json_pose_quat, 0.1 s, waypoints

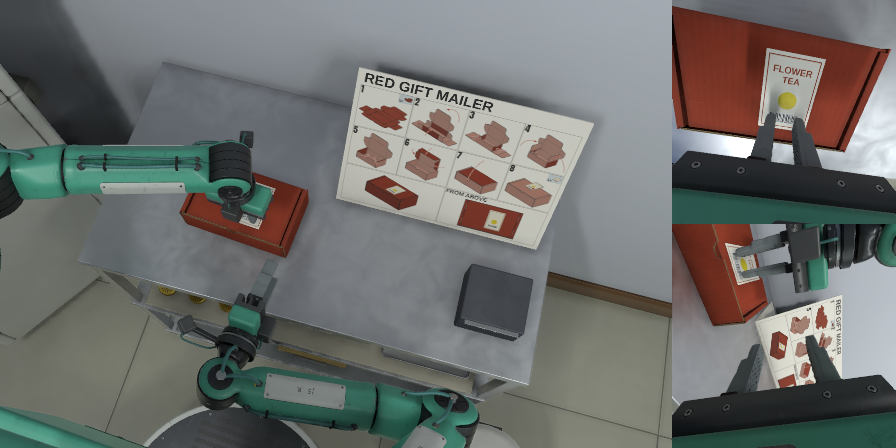R 467 -13 153, 98 -4 -22, 22 -1 98, 51. L 584 85 86, 0 0 -100, -3 -100 0, 20. Base. Camera 205 -214 1263, 33 10 -94, 31 -95 1
{"right": {"position": [0.467, -0.013, 0.153], "rotation": [0.450, 0.561, 0.541, 0.435], "gripper": 0.051}, "left": {"position": [0.584, 0.085, 0.086], "rotation": [0.001, 1.000, -0.015, 0.002], "gripper": 0.020}, "base": [0.000, 0.000, 0.000]}

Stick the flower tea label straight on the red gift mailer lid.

{"right": {"position": [0.468, -0.012, 0.152], "rotation": [0.452, 0.562, 0.540, 0.435]}, "left": {"position": [0.579, 0.086, 0.072], "rotation": [0.000, 1.000, -0.015, 0.003]}}
